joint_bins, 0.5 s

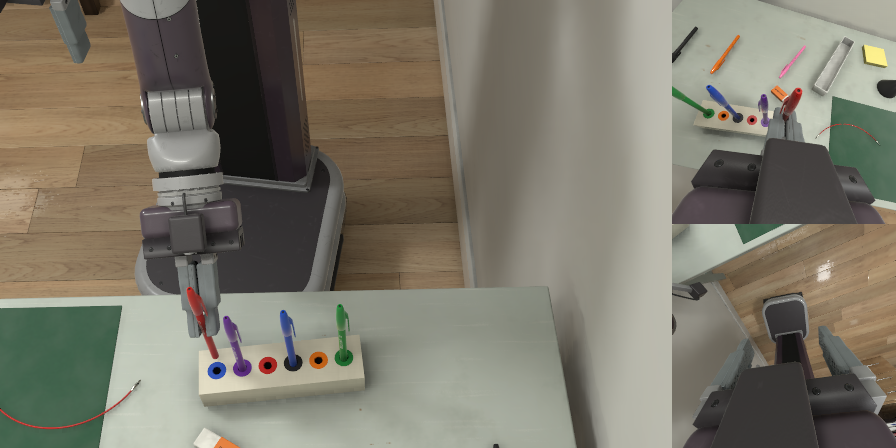R joints -29 31 10 122 0 18 29, 347 -30 268, 0 0 -100, 0 -100 0, 94. L joints -7 57 43 74 23 -44 -3, 574 190 120, 74 19 -64, 25 -97 0, 6. Torso joints 881. Camera 920 412 847, -55 -12 -83, -16 99 -4

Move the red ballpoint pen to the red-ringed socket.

128 128 128 128 128 128 128 255 147 116 143 143 102 112 138 1 128
